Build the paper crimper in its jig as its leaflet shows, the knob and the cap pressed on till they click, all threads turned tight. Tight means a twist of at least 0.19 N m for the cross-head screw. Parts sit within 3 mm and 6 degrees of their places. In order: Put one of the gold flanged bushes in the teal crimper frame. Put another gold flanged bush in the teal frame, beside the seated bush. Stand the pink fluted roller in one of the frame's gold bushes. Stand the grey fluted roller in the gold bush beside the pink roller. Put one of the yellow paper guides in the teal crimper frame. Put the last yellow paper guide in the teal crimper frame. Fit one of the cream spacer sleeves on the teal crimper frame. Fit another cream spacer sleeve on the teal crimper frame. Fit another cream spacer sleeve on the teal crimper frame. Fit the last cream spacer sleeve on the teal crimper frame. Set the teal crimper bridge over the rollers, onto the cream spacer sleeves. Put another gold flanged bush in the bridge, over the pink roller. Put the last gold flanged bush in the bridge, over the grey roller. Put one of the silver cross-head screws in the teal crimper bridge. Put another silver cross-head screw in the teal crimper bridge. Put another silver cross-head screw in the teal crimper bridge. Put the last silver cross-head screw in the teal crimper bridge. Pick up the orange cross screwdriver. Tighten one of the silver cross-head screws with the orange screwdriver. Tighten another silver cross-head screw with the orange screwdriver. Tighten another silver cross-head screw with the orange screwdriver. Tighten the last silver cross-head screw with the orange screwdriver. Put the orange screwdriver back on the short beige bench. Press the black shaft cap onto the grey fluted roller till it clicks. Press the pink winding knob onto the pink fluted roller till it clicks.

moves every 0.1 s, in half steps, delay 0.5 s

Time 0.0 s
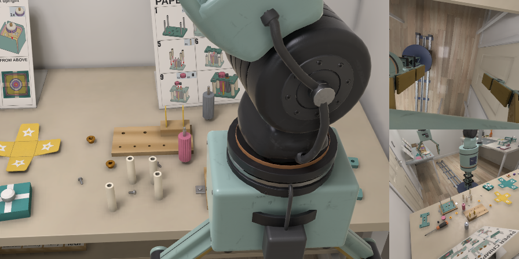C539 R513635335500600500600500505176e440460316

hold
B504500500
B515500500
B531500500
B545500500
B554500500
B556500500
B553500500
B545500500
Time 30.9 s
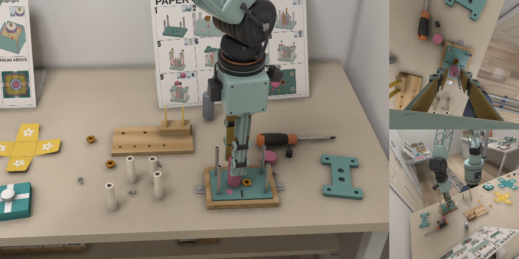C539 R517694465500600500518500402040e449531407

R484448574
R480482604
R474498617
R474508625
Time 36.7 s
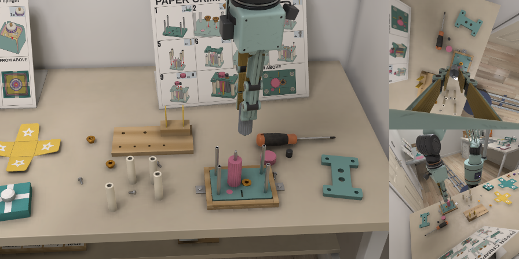C539 R523664469500600502518502402027e444524400

R500558500
R500530500
hold
hold
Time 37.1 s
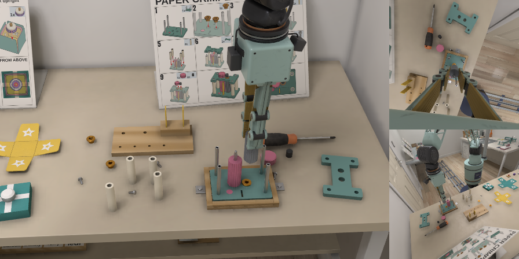C539 R525681465499600500518500402027e450530404

hold
R497506501
R493512500
R495516501
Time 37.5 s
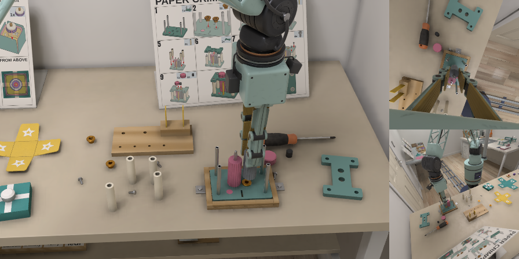C539 R525689465500600500518500402027e452532406

R497514501
R500514500
R500514500
R500508500
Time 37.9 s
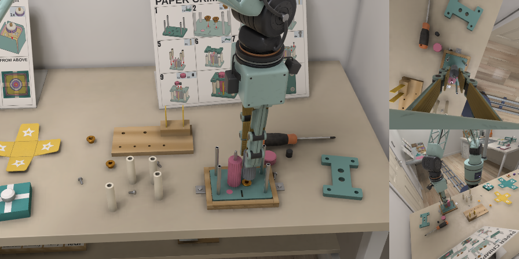C539 R524690465500600500518500402027e452533406

hold
hold
hold
R500502500
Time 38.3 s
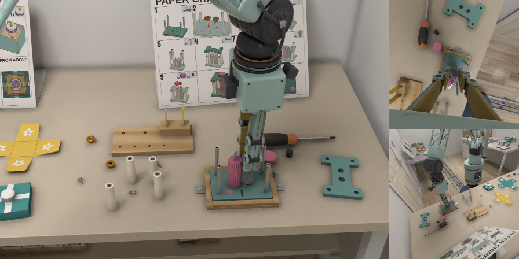C539 R524693465500600500518500402027e453534407

R500504500500500500512
hold
hold
hold
hold
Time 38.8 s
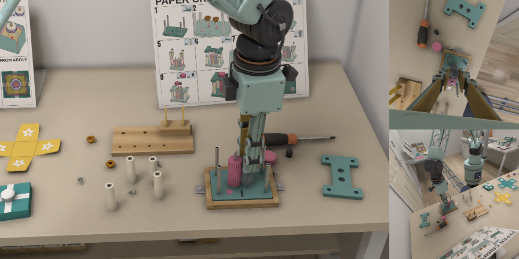C539 R524693465500600500518500402027e453534407

hold
R500480500
R500460500
R500432500
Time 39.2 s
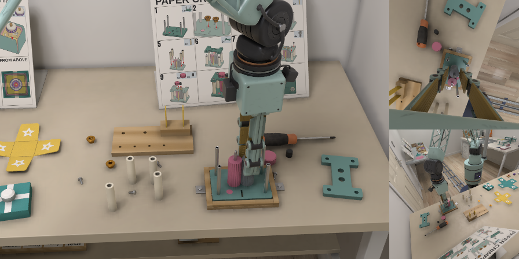C539 R524694465500600500518500402040e453534407

R497422505500494500477
R480428525500478500500
R462450547497458501500
R449484565497444501500
R445502572499438502500
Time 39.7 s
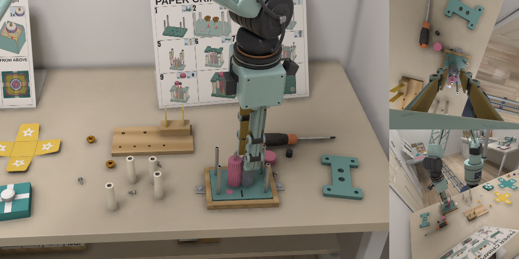C539 R524687465500600500518500402040e451531405

R441512575499436502500
R441514575500436500500
R440512573502434501500
R442512573502434501500
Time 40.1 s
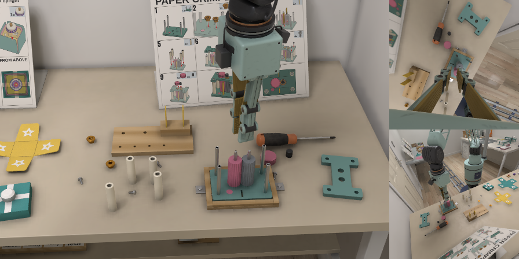C539 R518676473501600500542500409017e444527406

R444512574502436501500
R441512575502436501500
R442512573502436501500
R443514571503440502500
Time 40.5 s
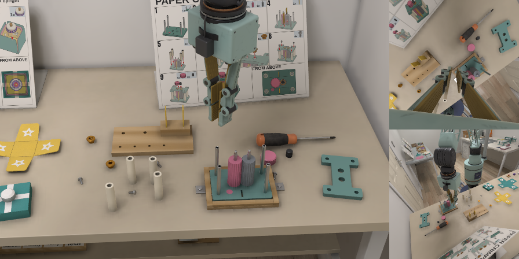C539 R505678488501600499579499438017e438529416

R457518556503454502500
R474520536502470501500
R488514516502484501500
hold
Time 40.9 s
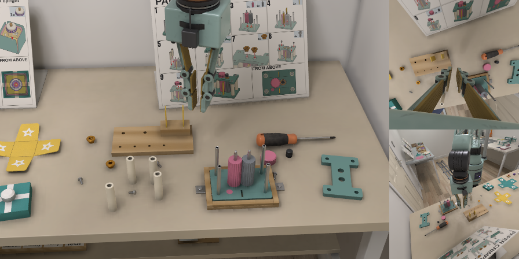C539 R494680504501600499598499480017e433533425

hold
hold
R502524501502502501500
R502548501
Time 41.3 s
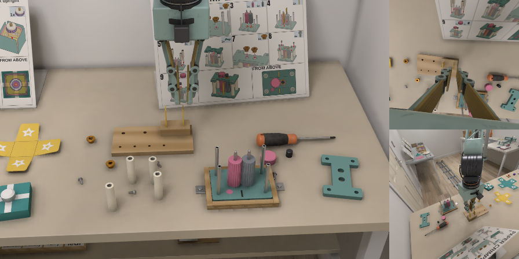C539 R487684512501600499600499506017e430536431

R500558500
R500544500
R498522499
hold
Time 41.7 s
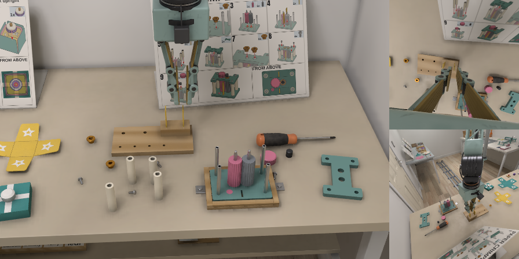C539 R487685512500600500600500505017e431536431

R500500500
R500500500500500500483
R500502500
hold
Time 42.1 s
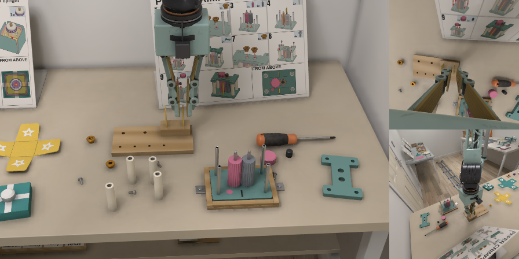C539 R487694512500600500600500505017e433540434

hold
hold
hold
R500480500
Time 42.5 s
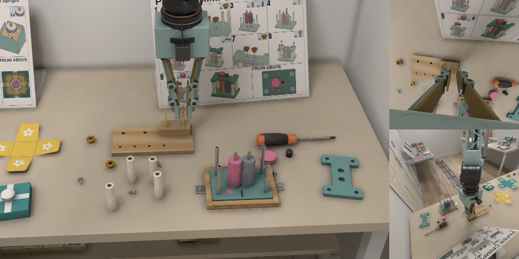C539 R487695512500600500600500505011e433540434

R501458498
R505430491
R513418478
R529422447
R547438421
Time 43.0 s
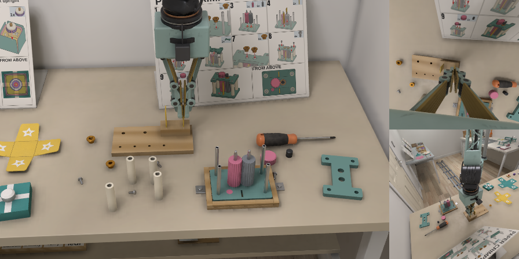C539 R487694512500600500600500505002e433540433

R559454402
R562456397499500502500
R562458397
R562458397
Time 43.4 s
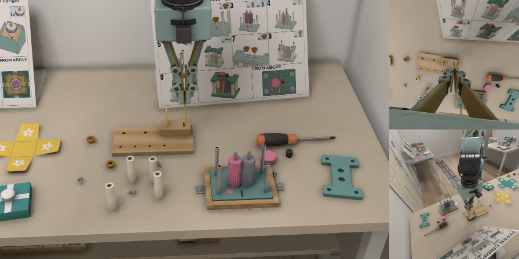C539 R490678507501600500600499505002e431532425

R563458395
R563464395
R563484395
R560510400
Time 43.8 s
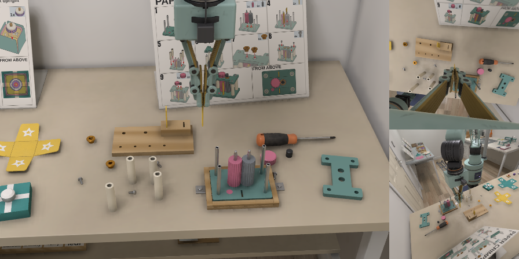C539 R502669487500600502600500505002e434524410

R542552430
R523586462
R509606489
R503600499
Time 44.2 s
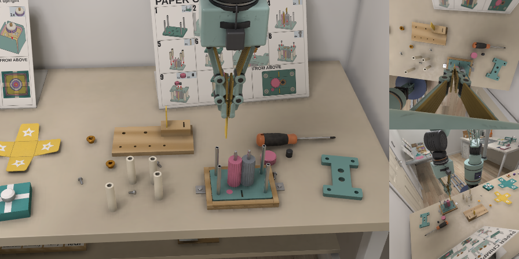C539 R515662466499600502600500505002e438518397

R497578501
R497558501
R498530499
hold
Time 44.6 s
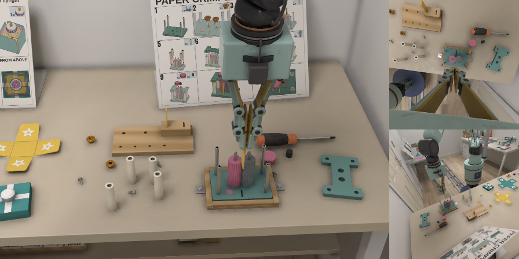C539 R521676456499600501600501505002e446523397

hold
hold
R502508501
R502514501
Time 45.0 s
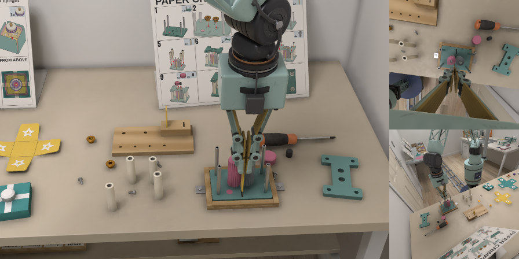C539 R521689456500600500600500505002e450528400

R502518501
R500514500
R500514500
R500514500
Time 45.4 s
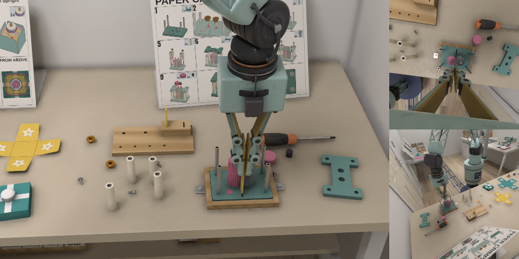C539 R521689456500600500600500505002e450528400

hold
hold
R500500500
hold
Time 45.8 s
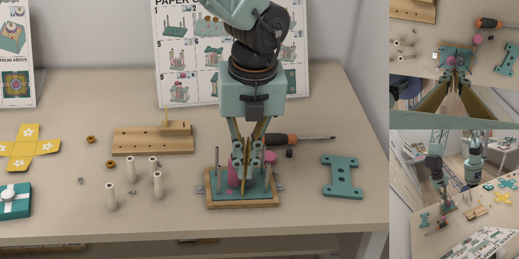C539 R521692456500600500600500505002e451529402

R500500500500500500510
R500500500
R500500500500500500504
hold
hold
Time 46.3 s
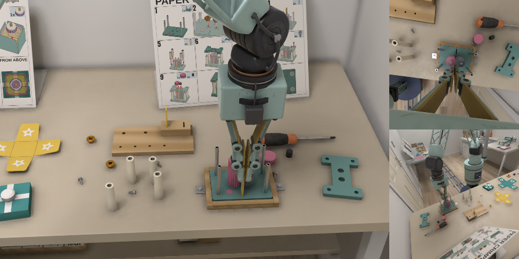C539 R521693456500600500600500505002e452530402

hold
R500500500500500500511
hold
hold
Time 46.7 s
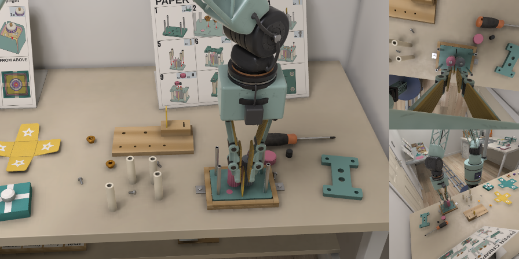C539 R521693456500600500600500505016e452530402

hold
hold
hold
hold
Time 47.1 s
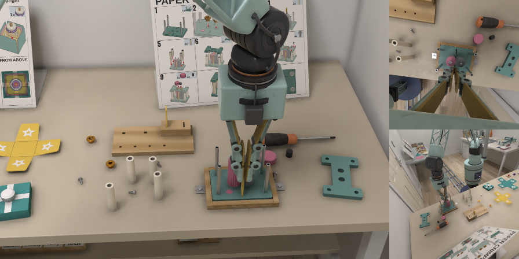C539 R521693456500600500600500505005e452530402

hold
R500482500
R500462500
R499434502
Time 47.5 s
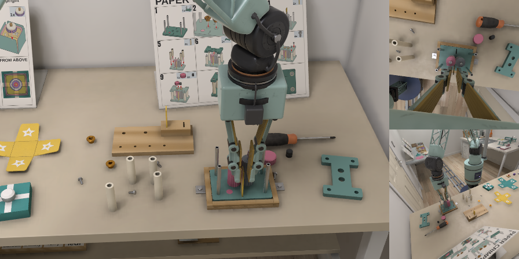C539 R521693456500600500600500505016e452530402

R496424507
R478430529
R458454554
R441484579
R432502590
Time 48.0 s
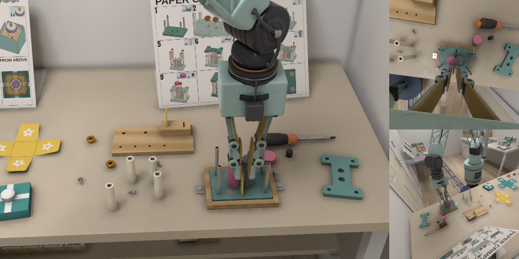C539 R521688456500600500600500505016e449527400

R427514594
R427514594
R430512593
R430510593
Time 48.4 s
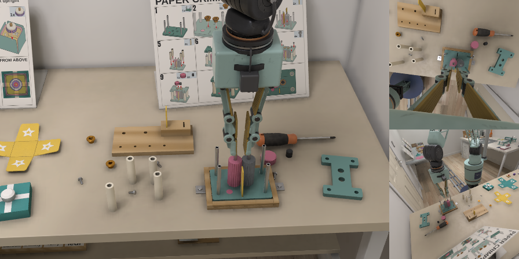C539 R515676463500600501600500505016e441523402

R428512592
R428512592
R429512595
R433514588
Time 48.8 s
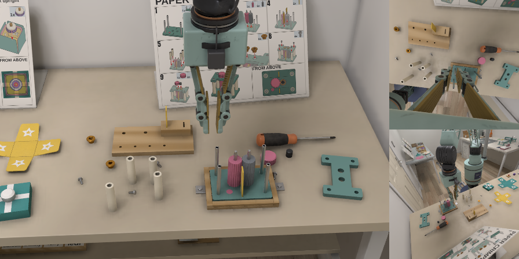C539 R501678482500600499600500505016e435526413

R449516570
R467518543
R486512520
hold
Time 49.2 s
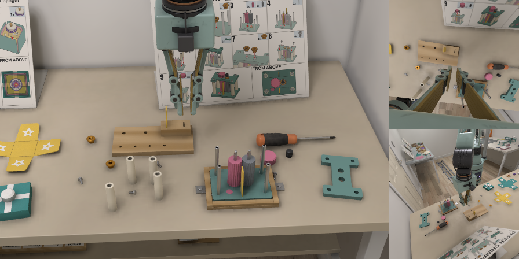C539 R486680501501600499600500505016e428530425

R500500500
hold
R500504500
R501524498
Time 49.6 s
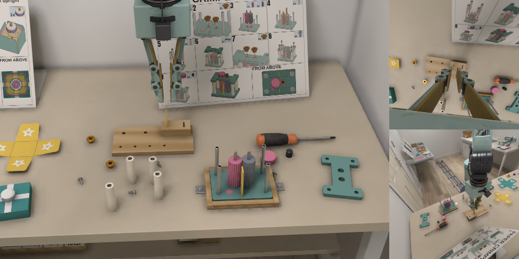C539 R477683514501600499600500505016e425534431

R501546498
R501554498
R502542501
R500524500
